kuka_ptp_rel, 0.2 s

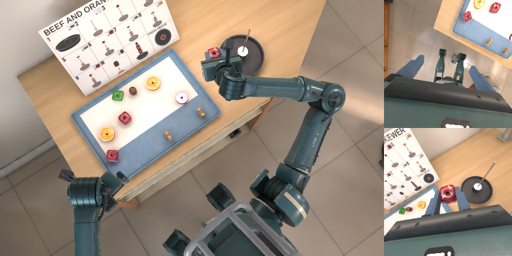R joints 137 66 -106 112 -110 95 70, 487 -394 1098, 62 -41 -67, -55 -84 0, 34. L joints 156 20 -125 79 -32 101 -135, 399 120 1166, 0 0 -100, 0 -100 0, 110. Torso joints 261. Base. Camera 210 3 2153, 15 -17 -97, -73 -69 0

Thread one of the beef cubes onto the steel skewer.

R: PTP_REL {A1 3.67, A2 2.81, A3 -2.56, A4 -4.61, A5 -0.68, A6 0.11, A7 -5.28}
R: GRIP(29.9)
L: PTP_REL {A1 0.00, A2 -0.08, A3 0.02, A4 -0.13, A5 0.03, A6 0.08, A7 -0.01}
